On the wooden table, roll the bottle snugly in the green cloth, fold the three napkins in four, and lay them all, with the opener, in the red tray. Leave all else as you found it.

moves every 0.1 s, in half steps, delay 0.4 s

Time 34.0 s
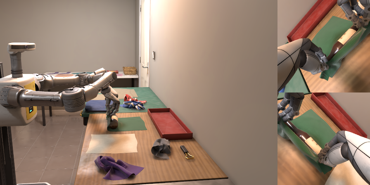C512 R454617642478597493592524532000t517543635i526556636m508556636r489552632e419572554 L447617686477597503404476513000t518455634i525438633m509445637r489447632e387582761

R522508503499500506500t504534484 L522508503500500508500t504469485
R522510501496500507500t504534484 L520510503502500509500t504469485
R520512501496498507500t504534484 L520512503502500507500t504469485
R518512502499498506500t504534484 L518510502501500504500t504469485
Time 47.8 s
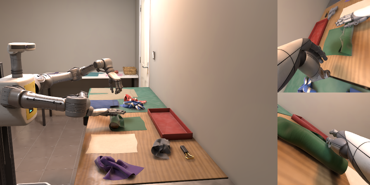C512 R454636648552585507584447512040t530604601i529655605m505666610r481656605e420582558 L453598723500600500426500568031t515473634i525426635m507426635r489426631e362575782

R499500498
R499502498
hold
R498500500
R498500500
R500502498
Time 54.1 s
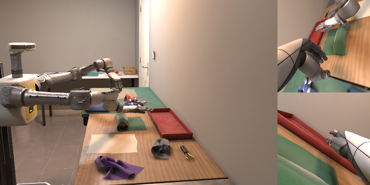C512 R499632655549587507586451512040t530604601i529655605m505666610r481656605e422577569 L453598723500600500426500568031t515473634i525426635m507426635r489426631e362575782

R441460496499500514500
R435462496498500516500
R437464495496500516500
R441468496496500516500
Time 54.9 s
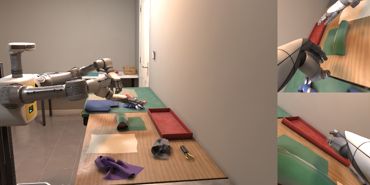C512 R478616654533594505593467513040t530604601i529655605m505666610r481656605e420562564 L453598723500600500426500568031t515473634i525426635m507426635r489426631e362575782

hold
hold
hold
Rt498491510i500495506m500498503
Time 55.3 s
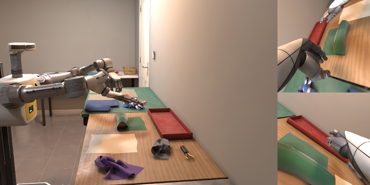C512 R471613654528596503595472513040t530604601i529655605m505666610r481656605e420559563 L453598723500600500426500568031t515473634i525426635m507426635r489426631e362575782

Rt491460529i499487514m501485513r502494506
Rt484424534i497471523m502467521r504484514
Rt482404520i497464523m502461519r506470521
Rm501468510r506467518
Ri499489505m500480504
Rt498483496r501487504
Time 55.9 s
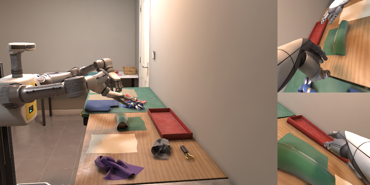C512 R471613654528596503595472513054t524580622i528646615m505655620r482652610e420558563 L453598723500600500426500568031t515473634i525426635m507426635r489426631e362575782

Rt499491498
Rt499496499i500499500m500497500r500496501
R498504501501500496500t500503500i500495500m500494500r500494500
R495510503502500492500t501505500i500494500m500491500r500492500
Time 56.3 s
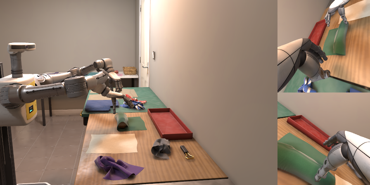C512 R471613654528596503595472513100t510497635i525611635m507615635r489617630e420559563 L453598723500600500426500568031t515473634i525426635m507426635r489426631e362575782

R495516503502500490500t501505500i500495500m500495500r500495500
R495522505503500488500t501505500i500495500m500495500r500495500
R493526504503500486500t500505501i500496501m500498500
R491528504504500484500t500513501i500492501m500495500
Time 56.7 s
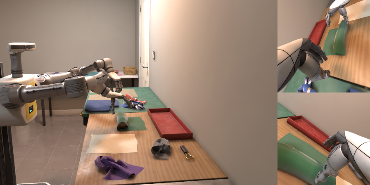C512 R471614655529596504595470513099t509494634i525608635m506609635r489609631e420559563 L453598723500600500426500568031t515473634i525426635m507426635r489426631e362575782

R493530504502500484500t500502500i500499500m500499500
R493532504501500486500t500506500i500497500m500498500
R491534502501500486500t499495499i500504499m500501500
R491536502503500486500
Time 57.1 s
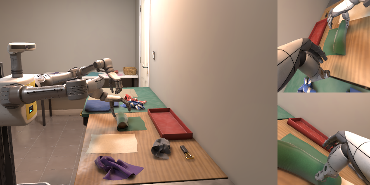C512 R470619656538592506591462512086t510500634i525602636m506603635r489603631e420562564 L453598723500600500426500568031t515473634i525426635m507426635r489426631e362575782

R491532502503500488500i500503500
R494524499500500492500
R496512499t500499500
hold
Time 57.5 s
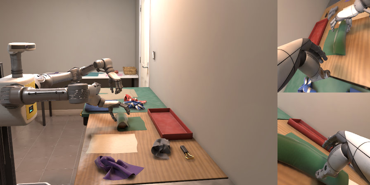C512 R469627657548587507587452512081t511504634i525600635m506601635r489603631e422568566 L453598723500600500426500568031t515473634i525426635m507426635r489426631e362575782

hold
hold
Rt501504500i500498500m500496500r500496500
Rt501508500i500494500m500493500r500493500
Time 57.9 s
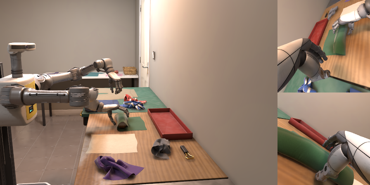C512 R469631658552585507584447512085t510501634i525602636m506602635r489603631e422572568 L453598723500600500426500568031t515473634i525426635m507426635r489426631e362575782

Rt502510500i500491500m500490500r500490500
Rt502511500i500490500m500490500r500490500
Rt502511500i500490500m500490500r500490500
Rt502511501i500490500m500489500r500490500
Rt502510501i500490500m500489500r500489500
Rt500499500i500488500m500495500r500490500
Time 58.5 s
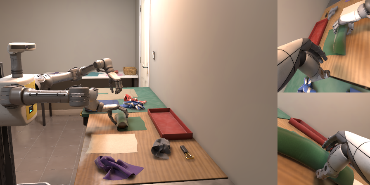C512 R469631658552585507584447512068t512509634i525594636m506593635r489593631e422572568 L453598723500600500426500568031t515473634i525426635m507426635r489426631e362575782

Ri500499499m500499499r500496500
Rt501513498i500494498m500497498
Rt502527496i499488498m500493498r500496499
Rt503535493i499483497m500490498
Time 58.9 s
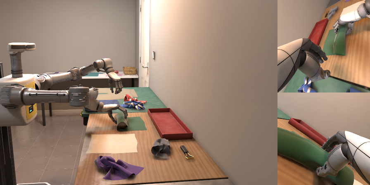C512 R469631658552585507584447512057t512512635i525586636m506585636r489583632e422572568 L453598723500600500426500568031t515473634i525426635m507426635r489426631e362575782

R499500498t503535493i499482497
Rt503535493m500490498
Rt503536493i498482497m500489498
Rt503536493i498481497
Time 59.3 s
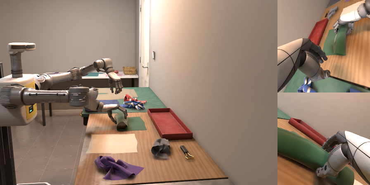C512 R469631658552585507584447512057t512512634i525584635m506585635r489583632e422572568 L453598723500600500426500568031t515473634i525426635m507426635r489426631e362575782

Rt503537492m500488498
Rt503537492
Rt503537492
Rt503537492
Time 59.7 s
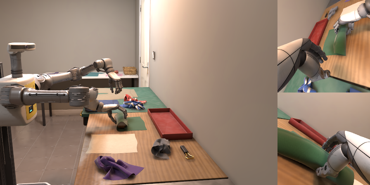C512 R468631658552585507584447512056t512512634i525584635m507584635r489583632e422572568 L453598723500600500426500568031t515473634i525426635m507426635r489426631e362575782

Rt504537492i498481496
Rt504537492
Rt504538492
Rt504538492m499488497
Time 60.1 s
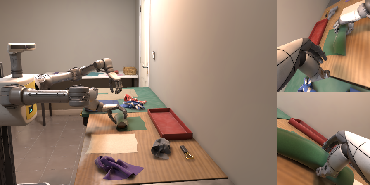C512 R468631658552585507584448512056t512512634i525583635m507584636r489583632e422572568 L453598723500600500426500568031t515473634i525426635m507426635r489426631e362575782

Rt504538492i499480496
Rt504538492
Rt504538492
Rt504538492
Rt504538492
